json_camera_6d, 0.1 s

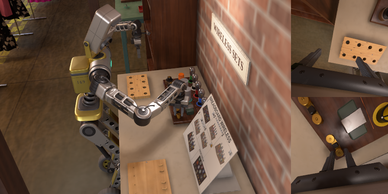R 197 97 1836, 6 76 64, 97 10 -22, 30. L -50 -319 2229, 7 81 58, 9 57 -82, 110. Base. Camera 1216, -7 -81 -58
{"right": {"position": [0.197, 0.097, 1.836], "rotation": [0.234, -0.637, 0.735, 0.970, 0.104, -0.218], "gripper": 0.030}, "left": {"position": [-0.050, -0.319, 2.229], "rotation": [0.993, -0.112, 0.029, 0.088, 0.571, -0.816], "gripper": 0.110}, "base": [0.000, 0.000, 0.000]}

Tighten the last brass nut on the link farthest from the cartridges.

{"right": {"position": [0.197, 0.096, 1.836], "rotation": [-0.259, -0.610, 0.749, 0.964, -0.215, 0.158], "gripper": 0.030}, "left": {"position": [-0.050, -0.319, 2.229], "rotation": [0.993, -0.112, 0.028, 0.088, 0.571, -0.817], "gripper": 0.110}, "base": [0.000, 0.000, 0.000]}
